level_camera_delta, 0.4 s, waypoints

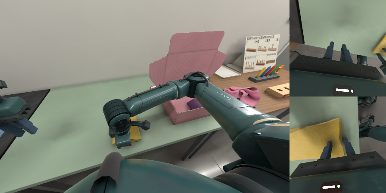R -83 419 193, -3 99 12, 23 12 -97, 38. L -386 293 158, 0 100 0, 96 0 27, 25. Base. Head -16 42. Camera 1234, 0 67 74, 100 0 0

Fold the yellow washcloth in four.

R497505510500500500462 L500500500500500500500
